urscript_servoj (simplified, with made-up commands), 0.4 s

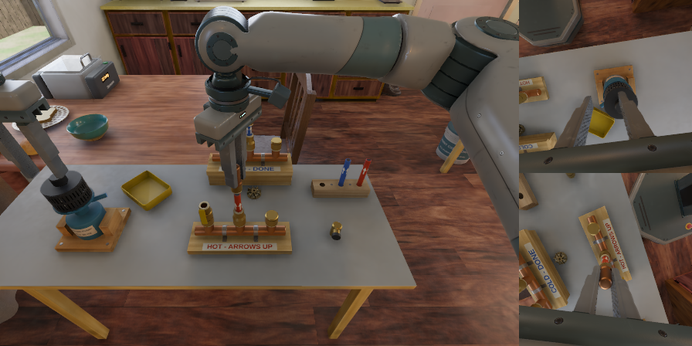R joints 101 11 -86 102 102 -93 32, 515 50 222, 0 0 -100, -86 51 0, 19. L joints 109 68 -90 114 -76 103 -133, 497 410 258, 0 0 -100, 0 100 0, 45. Torso joints 617. Base. Head 0 43. Camera 138 2 588, 73 0 -69, 0 -100 0
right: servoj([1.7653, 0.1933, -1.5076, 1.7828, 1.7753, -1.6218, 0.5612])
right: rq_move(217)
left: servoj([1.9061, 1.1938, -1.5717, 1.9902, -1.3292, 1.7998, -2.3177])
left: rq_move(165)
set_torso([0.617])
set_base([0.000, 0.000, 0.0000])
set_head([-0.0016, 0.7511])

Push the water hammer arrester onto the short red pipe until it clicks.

right: servoj([1.7605, 0.1932, -1.5107, 1.7848, 1.7686, -1.6177, 0.5626])
right: rq_move(255)
left: servoj([1.9059, 1.1945, -1.5717, 1.9902, -1.3292, 1.7995, -2.3185])
set_base([0.000, 0.000, -0.0001])
